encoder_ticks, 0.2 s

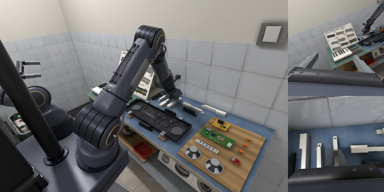R joints -6 54 -11 87 -63 18 -112, 636 -228 11, 48 -12 -87, -24 -97 0, 12. L joints -21 -53 -74 105 17 71 59, 217 486 296, 87 -44 -22, -49 -78 -38, 110. Torso joints 529. Base. Camera -137 -533 546, 70 51 -51, 54 -84 -10
1984,2665,1920,3043,1328,2254,773,12,1804,1447,1204,3243,2238,2857,2720,110,529,0,0,2048

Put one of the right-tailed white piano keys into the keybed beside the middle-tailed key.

1986,2661,1924,3044,1330,2258,769,0,1804,1447,1204,3243,2238,2857,2720,110,529,0,0,2048
